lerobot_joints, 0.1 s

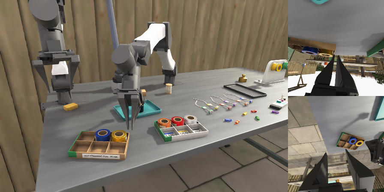R joints -7 -4 98 67 88 -6, 347 -332 163, 32 0 -95, 1 100 0, 55. L joints 52 51 57 30 105 13, 457 -159 43, 59 -35 -72, 54 84 3, 10. Camera 894 -368 335, -80 47 -37, 50 87 2
{"right_j1.pos": -6.7, "right_j2.pos": -3.7, "right_j3.pos": 98.3, "right_j4.pos": 66.7, "right_j5.pos": 87.8, "right_j6.pos": -5.6, "right_grip.pos": 73, "left_j1.pos": 52.3, "left_j2.pos": 51.2, "left_j3.pos": 56.7, "left_j4.pos": 30.4, "left_j5.pos": 104.7, "left_j6.pos": 13.2, "left_grip.pos": 13}

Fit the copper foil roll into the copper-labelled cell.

{"right_j1.pos": -6.7, "right_j2.pos": -3.7, "right_j3.pos": 98.3, "right_j4.pos": 66.7, "right_j5.pos": 87.8, "right_j6.pos": -5.6, "right_grip.pos": 73, "left_j1.pos": 52.3, "left_j2.pos": 47.4, "left_j3.pos": 56.0, "left_j4.pos": 33.6, "left_j5.pos": 104.7, "left_j6.pos": 13.0, "left_grip.pos": 13}
